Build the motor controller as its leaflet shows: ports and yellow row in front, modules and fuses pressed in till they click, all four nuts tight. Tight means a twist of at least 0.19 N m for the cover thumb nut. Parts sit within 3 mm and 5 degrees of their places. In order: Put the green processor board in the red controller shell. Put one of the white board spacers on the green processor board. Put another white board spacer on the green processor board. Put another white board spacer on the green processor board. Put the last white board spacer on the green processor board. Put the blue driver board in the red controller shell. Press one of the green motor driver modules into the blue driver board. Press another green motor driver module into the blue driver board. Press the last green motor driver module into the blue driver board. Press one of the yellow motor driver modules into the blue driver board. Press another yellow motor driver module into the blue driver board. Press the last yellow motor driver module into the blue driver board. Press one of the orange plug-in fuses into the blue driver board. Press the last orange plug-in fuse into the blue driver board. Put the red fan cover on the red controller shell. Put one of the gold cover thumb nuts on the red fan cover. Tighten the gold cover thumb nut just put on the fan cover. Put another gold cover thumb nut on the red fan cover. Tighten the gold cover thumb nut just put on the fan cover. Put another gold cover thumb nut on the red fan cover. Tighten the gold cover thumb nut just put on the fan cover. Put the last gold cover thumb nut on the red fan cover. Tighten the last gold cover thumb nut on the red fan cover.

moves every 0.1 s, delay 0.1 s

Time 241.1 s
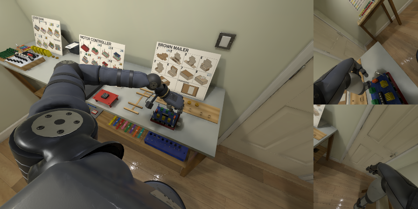C551 R634572226500600500562500578096t515488623i521606624m504606625r487607622l472604602e604583156 L523628348512598512407507536003t515467624i516439625m507457570r490460562l478460556e419566346 E538550

L500490500m500500502
Lm499500502r500500501
Lm499500502r500500501
Lm500500502
Lm500500502
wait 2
L500501500
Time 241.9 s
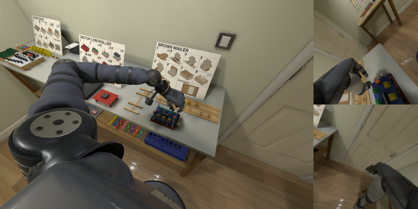C551 R634572226500600500562500578096t515488623i521606624m504606625r487607622l472604602e604583156 L523625349512599512407507536004t515467624i516439625m506457574r490460566l479461559e418565346 E538550

hold
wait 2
Lt500502501i500497501m500500501
Lt499511503i500486503m499499512
Lt499526503i502472503m499488533
Lt500537499i505464499m499458547
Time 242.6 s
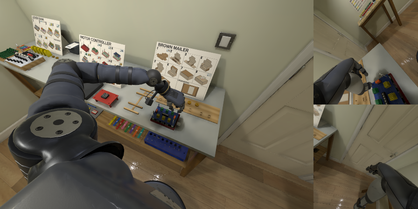C551 R634572226500600500562500578096t515488623i521606624m504606625r487607622l472604602e604583156 L523625349512599512407507536014t515473626i516431628m506457581r490460566l479461559e418565346 E538550

Lt501534496i504471496m500445539
Lt501522496i506482496m501453518
Lm501471503
hold
hold
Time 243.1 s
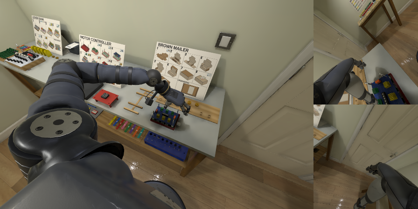C551 R634572226500600500562500578096t515488623i521606624m504606625r487607622l472604602e604583156 L523625349512599512407507536096t515512623i523396625m506397626r490460566l479461559e418565346 E538550

hold
L494494502500497500500t500492502i500509501m500508500
L485489506500494500500t500489501i500512501m500511500
L471491511499489501500t500486501i500513500m500511500
L459497515498485501500t500489500i500511500m500511500
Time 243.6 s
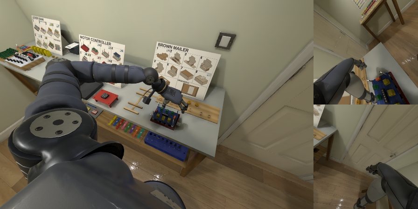C551 R634572226500600500562500578096t515488623i521606624m504606625r487607622l472604602e604583156 L518622350511599512405507530085t515504625i523405626m506403626r490460566l479461559e415563345 E538550

L452500519498482501500t500489500i500511500m500511500
L451500520498481501500t500488500i500511500m500512500
L452500520498481501500t500495500i500504500m500510500
L452500519498481502500t500497500i500504500m500505500
L452500519498481502500t500497500m500503500
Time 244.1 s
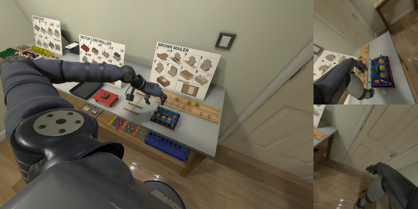C551 R634572226500600500562500578096t515488623i521606624m504606625r487607622l472604602e604583156 L493622360506599511400506497055t515489625i523418625m506419626r490460566l479461559e397554331 E538550

L451500519498482501500t500497500
L451500520498482500500t500498500e482485473
L451500520498481501500t500498500i500502500m500502500e484488474
L452500520498481501500t500499500i501500500m501500500
L451500520498481500500
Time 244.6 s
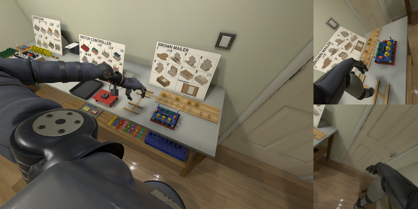C551 R634572226500600500562500578096t515488623i521606624m504606625r487607622l472604602e604583156 L467622371501600508407504463050t515486625i523421626m506421626r490460566l479461559e386545317 E538550

L451500520498481500500i500499500m500499500
L451500519498481500500
L451500519498481500500
L451500520498481500500
L451500520498482500500
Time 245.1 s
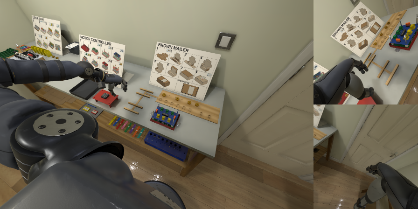C551 R634572226500600500562500578096t515488623i521606624m504606625r487607622l472604602e604583156 L441622381499600504426502433050t515486625i523421626m506420626r490460566l479461559e382540307 E538550

L451500520498482500500
L452502519498482499500e498502495
L455507518499482499500e499504499
L465517514499486500500
L477525509499491500500
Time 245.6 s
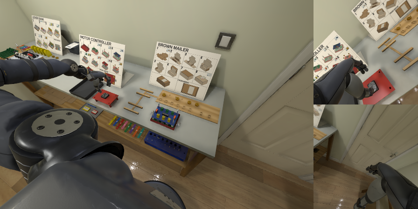C551 R634572226500600500562500578096t515488623i521606624m504606625r487607622l472604602e604583156 L416624391500600501452500412050t515486625i523421626m506420626r490460566l479461559e380540303 E538550

L488527505500495500500
L495523502
L499513500
L500504500
hold
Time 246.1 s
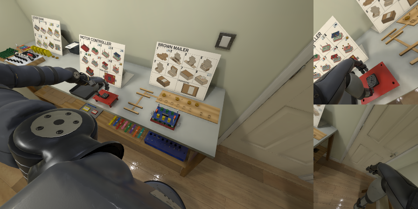C551 R634572226500600500562500578096t515488623i521606624m504606625r487607622l472604602e604583156 L412635393500600500457500410050t515486625i523421626m506420626r490460566l479461559e382543308 E538550

hold
L501507499
L501515499
L501517500
L500515500
L500508500
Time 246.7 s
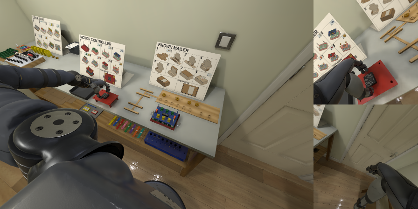C551 R634572226500600500562500578096t515488623i521606624m504606625r487607622l472604602e604583156 L412640392500600500457500410050t515486625i523421626m506420626r490460566l479461559e383544310 E538550

hold
L500500500
hold
Lt500496500i500504500m500505500
Lt500495500i500505500
Li500505500m500506500
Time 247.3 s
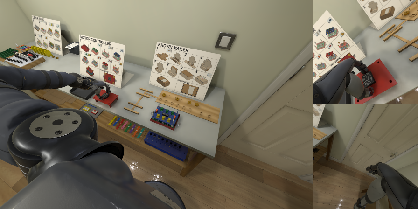C551 R634572226500600500562500578096t515488623i521606624m504606625r487607622l472604602e604583156 L412642392500600500457500410047t516484625i523422626m506423626r490460566l479461559e383545311 E538550

Lt499495500i500505500m500506500
Lt499496500i500505500m500506500
Lt500496500i500505500m500506500
Lt500499499i500501499m500502499
Lt501492498i500502499m500503498r500500499
Lt501486498i500504499m500505498r500500497l500500498
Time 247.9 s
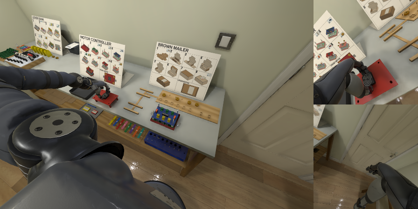C551 R634572226500600500562500578096t515488623i521606624m504606625r487607622l472604602e604583156 L412642392500600500457500410037t515481625i524429625m506429626r490460566l479461559e383545311 E538550

Lt501483497i499507499m500507498l501500497
Lt501485497r500500497
L500498500i499508499m500509498r500500497l501499497
L500488500
L502476499m500509497r500500497l500500498
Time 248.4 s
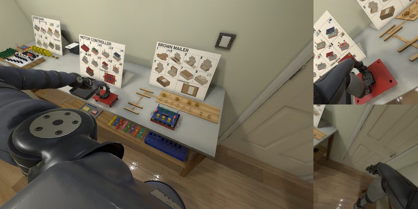C551 R634572226500600500562500578096t515488623i521606624m504606625r487607622l472604602e604583156 L412641392500600500457500410035t515479624i523429625m506429626r491460562l479460556e383545311 E538550

L507463497r500500497l500500498
L513455494
L523454491t501485497m499507498r499499498l500499498
L532460488e499482488
L541472485e500488493
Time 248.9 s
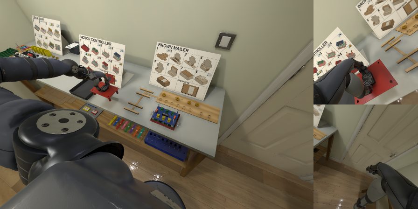C551 R634572226500600500562500578096t515488623i521606624m504606625r487607622l472604602e604583156 L419621390500600500457500410035t515480624i524429626m506429626r490460558l479460553e381536304 E538550

L547482483r500499499l500499499
L550491481
L551497480
L552500480r500499499l500499499
L552500481
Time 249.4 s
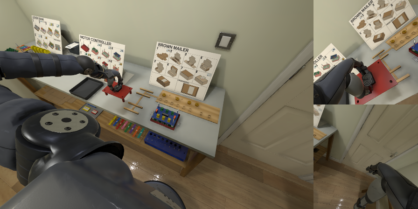C551 R634572226500600500562500578096t515488623i521606624m504606625r487607622l472604602e604583156 L444614380500600500457500410035t515479624i523429626m506429626r490459557l478459552e382533304 E538550

L551500481
L551500481
L551500481
L552500480
L552500480
